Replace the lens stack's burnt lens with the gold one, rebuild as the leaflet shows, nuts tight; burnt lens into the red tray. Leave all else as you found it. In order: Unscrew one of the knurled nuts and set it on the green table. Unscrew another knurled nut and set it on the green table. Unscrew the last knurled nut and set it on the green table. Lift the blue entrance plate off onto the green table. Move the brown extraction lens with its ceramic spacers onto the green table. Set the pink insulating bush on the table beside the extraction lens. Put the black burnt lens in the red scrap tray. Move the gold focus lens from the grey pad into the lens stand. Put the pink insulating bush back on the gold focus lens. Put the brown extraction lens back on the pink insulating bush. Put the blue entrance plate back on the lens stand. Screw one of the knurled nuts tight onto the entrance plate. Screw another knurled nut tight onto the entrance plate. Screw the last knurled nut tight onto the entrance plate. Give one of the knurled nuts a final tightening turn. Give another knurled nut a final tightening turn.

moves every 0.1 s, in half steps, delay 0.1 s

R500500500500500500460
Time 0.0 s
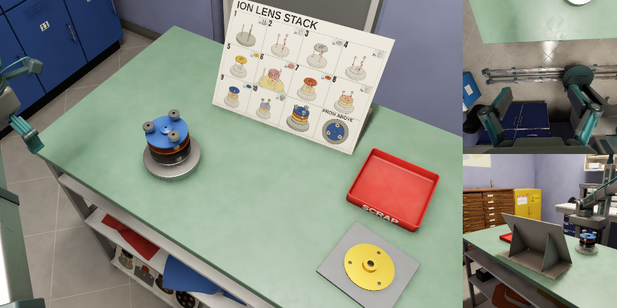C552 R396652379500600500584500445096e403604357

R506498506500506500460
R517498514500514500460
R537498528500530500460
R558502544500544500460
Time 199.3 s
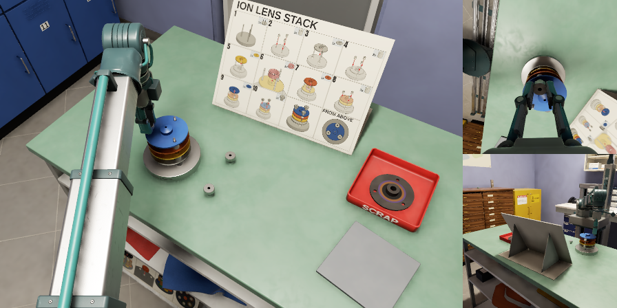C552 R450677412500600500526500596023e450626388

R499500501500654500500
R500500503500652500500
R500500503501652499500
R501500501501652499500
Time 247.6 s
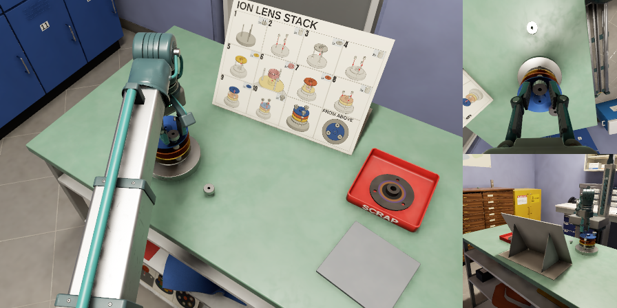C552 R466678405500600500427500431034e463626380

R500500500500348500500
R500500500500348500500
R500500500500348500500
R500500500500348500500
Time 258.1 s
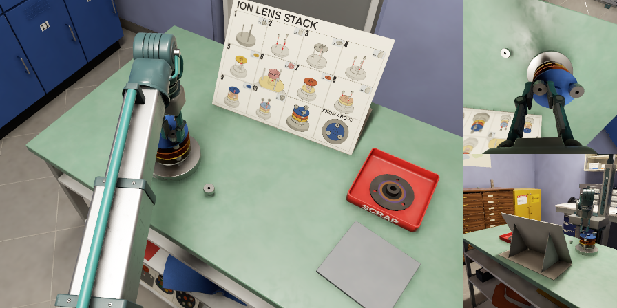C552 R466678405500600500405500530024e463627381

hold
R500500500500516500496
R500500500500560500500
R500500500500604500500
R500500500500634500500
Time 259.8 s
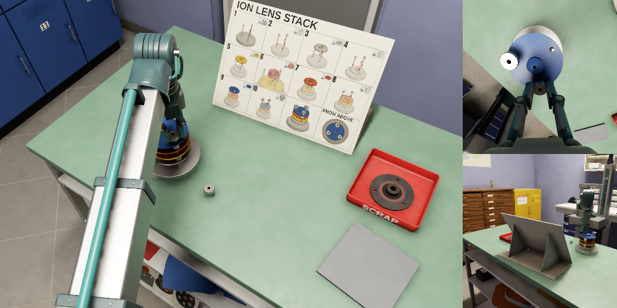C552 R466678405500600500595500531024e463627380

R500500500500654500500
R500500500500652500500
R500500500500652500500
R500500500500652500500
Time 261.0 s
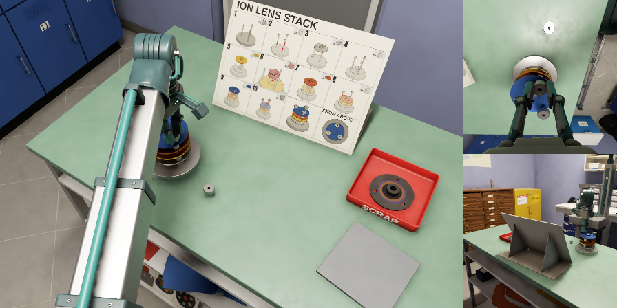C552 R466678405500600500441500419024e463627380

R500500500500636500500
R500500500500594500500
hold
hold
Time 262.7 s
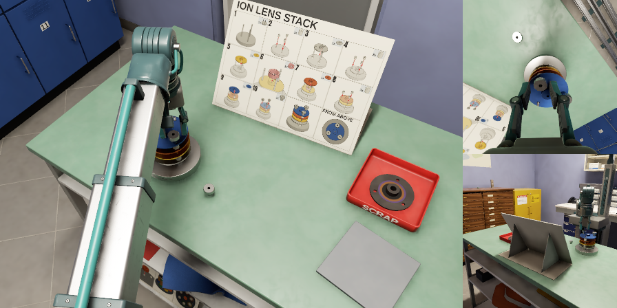C552 R466673404500600500403500475036e464623380

R541472459500386500500
R547484453500380500500
R548496452500378500500
R548510452500378500500
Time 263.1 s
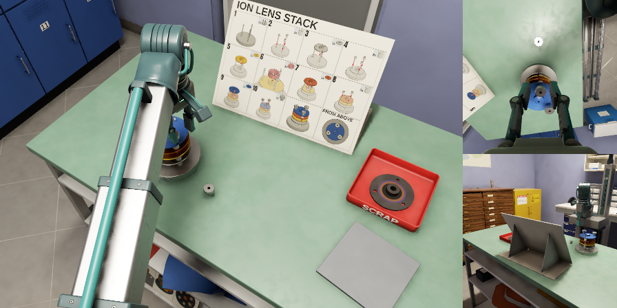C552 R473669397500600500435500424036e469619374

R545524455500378500500
R541536459500376500500
R537546463500376500500
R530554470500376500500
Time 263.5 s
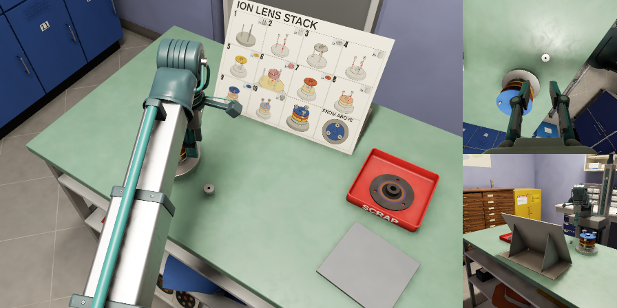C552 R480673390500600500497500400036e475622367

R526560477500378500500
R520566483500378497500
R514568486500378497500
R509568492501380499500
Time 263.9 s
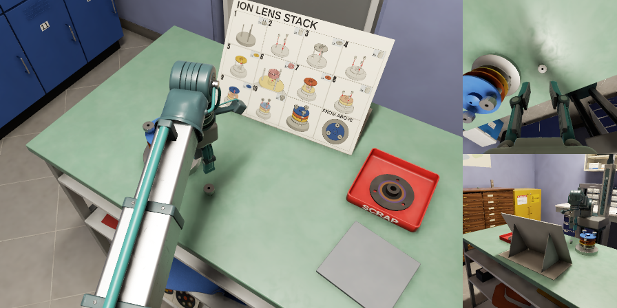C552 R484682387500600500560500420036e479630363

R504564493500388500500
R503556497500408500500
R501544499500434500500
R501528499500460500500
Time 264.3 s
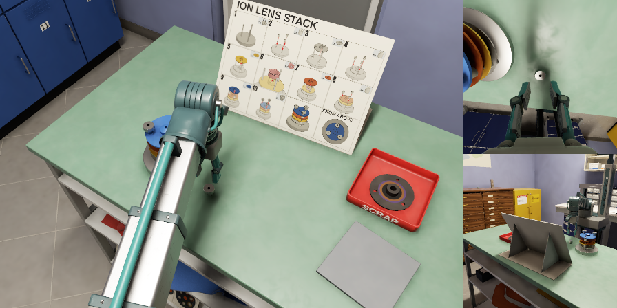C552 R485692386500600500594500467036e480639361

hold
hold
hold
hold
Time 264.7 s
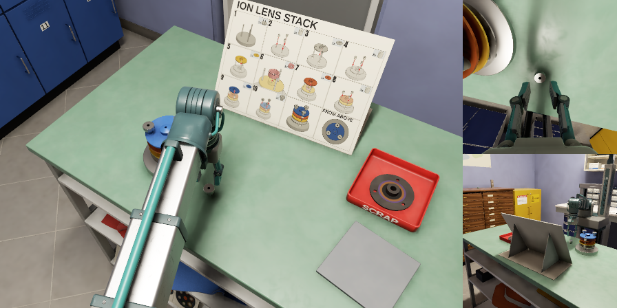C552 R485695385500600500598500479036e480642361

R499516501
R499532501
R499548501
R500554500
R500550500
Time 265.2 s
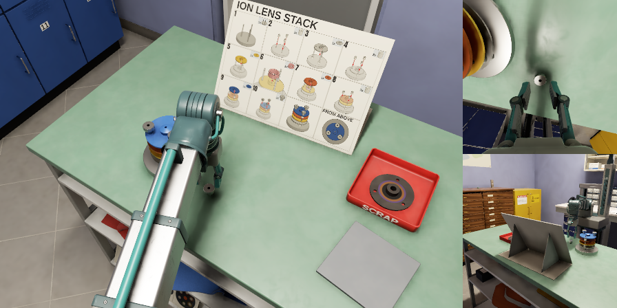C552 R485699386500600500598500479036e480645361

R500538500
R500524500
hold
hold
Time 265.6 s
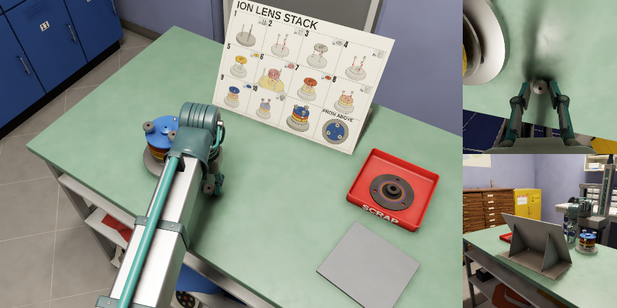C552 R485706386500600500598500479036e480651361

R500500500500500500464
hold
hold
hold
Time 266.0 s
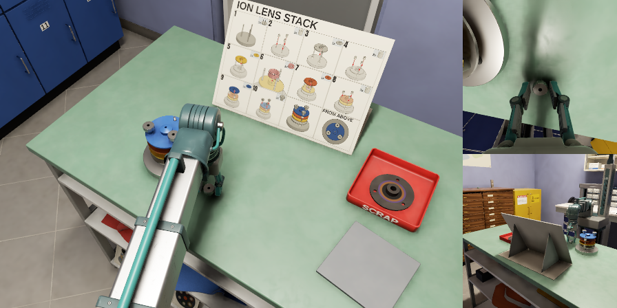C552 R485706386500600500598500479036e480651361

hold
hold
hold
hold
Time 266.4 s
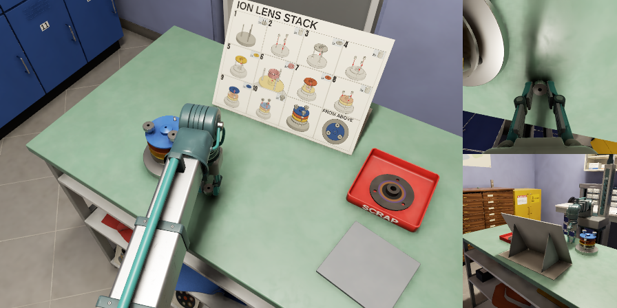C552 R485706386500600500598500479025e480651361

R500484500500494500500
R500464500500484500500
R499442501500456500500
R499426504500426500500
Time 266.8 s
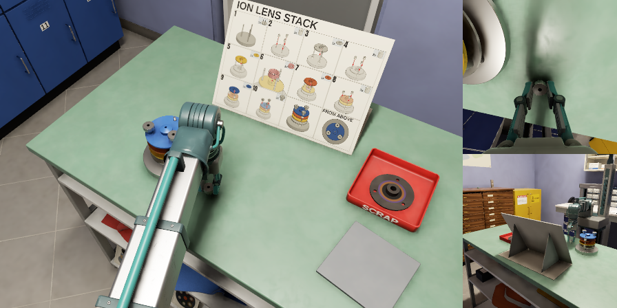C552 R485704386500600500598500481025e480649361

R496416507500402500500
R494410511500390500500
R490410516500386500500
R487410524500384500500
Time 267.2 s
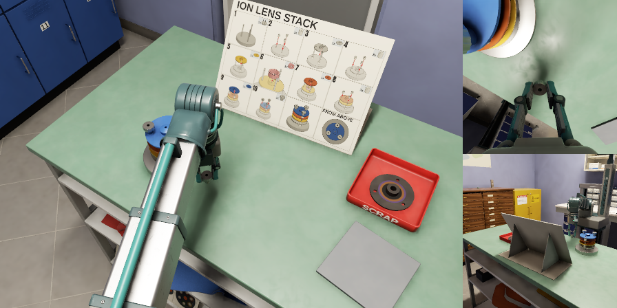C552 R484692386500600500596500526025e479639362

R483414531500384500500
R480416537500382500500
R474422542500382500500
R472426551500382500500
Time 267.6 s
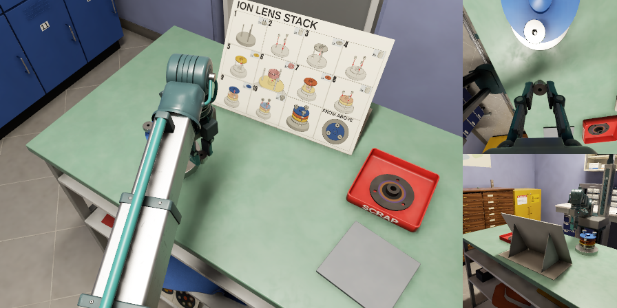C552 R482678391500600500562500579025e477627367

R467436558500384500500
R463444565500384500500
R459456569500384500500
R456466575500382500500
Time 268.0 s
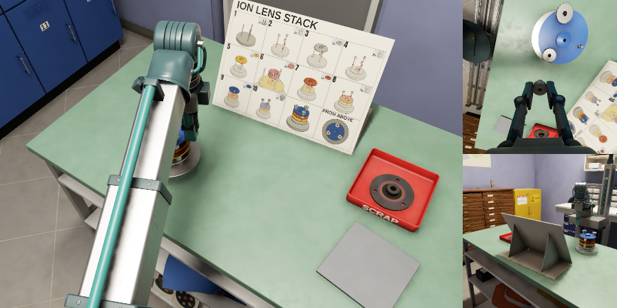C552 R477667399500600500502500600025e473617376

R454480579500382500500
R454492579500382500500
R456510578500384500500
R459526572501388501500
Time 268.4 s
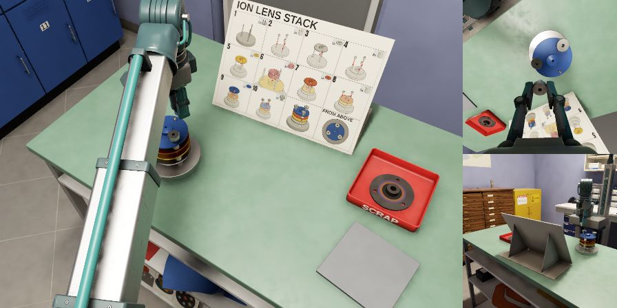C552 R470663411500600500441501581025e467613388

R469544554501404501500
R480554534501426501500
R490554516500454500500
R496548507
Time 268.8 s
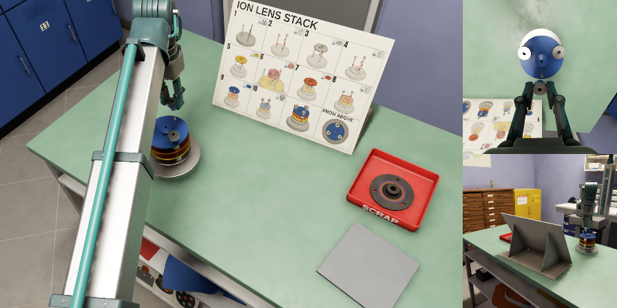C552 R465668421500600500407500538025e463617397

R499532501500492500500
R500516500
hold
hold
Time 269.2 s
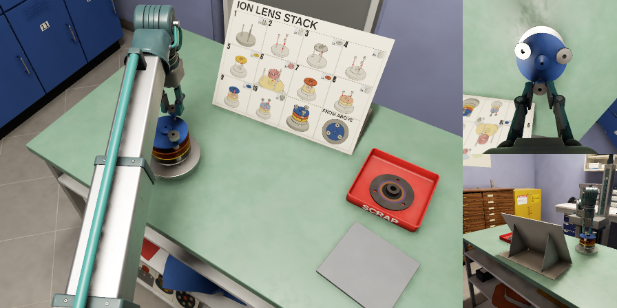C552 R464674422500600500404500528025e462623398

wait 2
R500504500
R500508500
R500512500
R500512500
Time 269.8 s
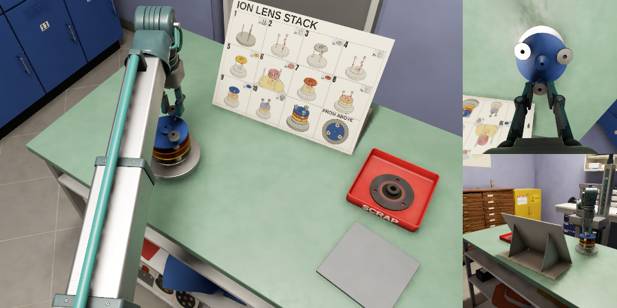C552 R464675422500600500404500529025e462623398

R500512500
R500512500
hold
hold
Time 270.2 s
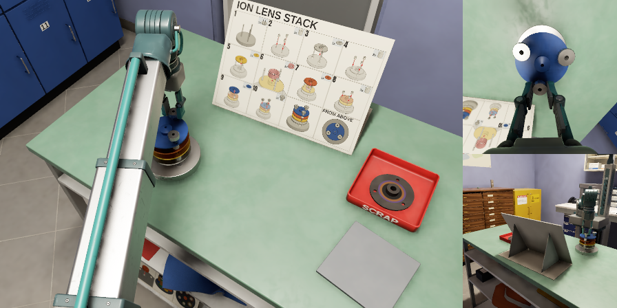C552 R464677422500600500404500529025e462625398

R500500500
hold
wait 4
R500500500500546500500
R500500500500594500500
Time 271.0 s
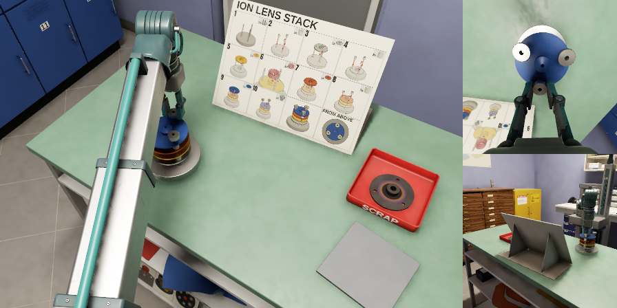C552 R464677422500600500404500529025e462625398

R500500500500632500500
R500500500500646500500
R500500500500650500500
R500500500500652500500
